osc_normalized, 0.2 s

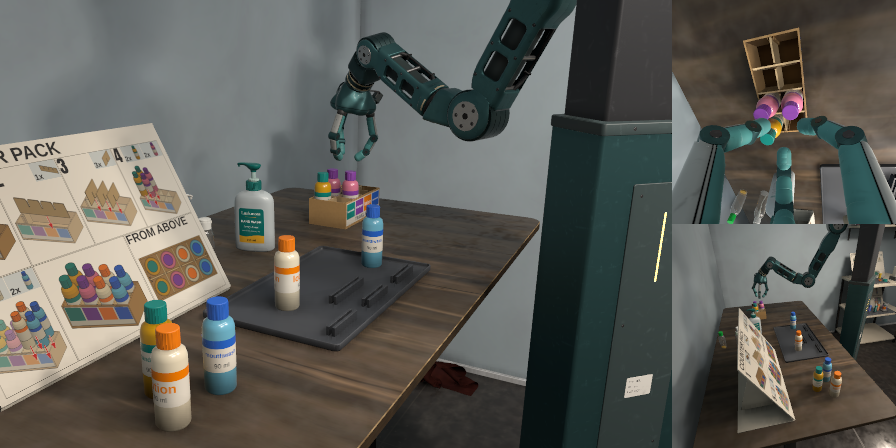R 512 223 160, 10 10 -99, -99 -10 -11, 37, tips 0 -27 152, 23 13 152, -23 13 152. Base. Camera -836 677 398, 92 -29 -27, -30 -95 1

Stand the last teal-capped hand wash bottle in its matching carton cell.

[-0.080, 0.211, 0.178, -0.037, 0.040, -0.014, 0.49, 0.000, 0.000, 0.000, 0.000, 0.000, 0.000, 0.000, 0.000, 0.000, 0.000, 0.000, 0.000]
